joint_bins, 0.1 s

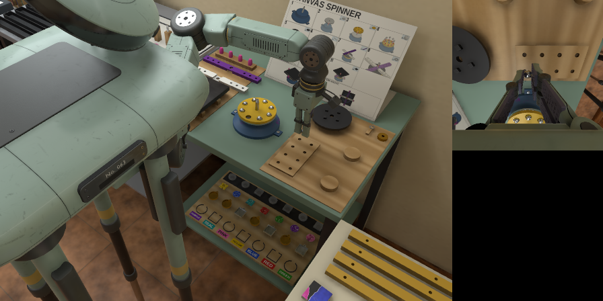R joints -33 108 79 116 70 92 5, 597 -197 66, 0 0 -100, -100 0 0, 14. Torso joints 617. Base. Camera -212 -548 836, 55 44 -71, 61 -79 -1

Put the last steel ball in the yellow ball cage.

115 128 121 135 124 131 132 24 128 128 128 128
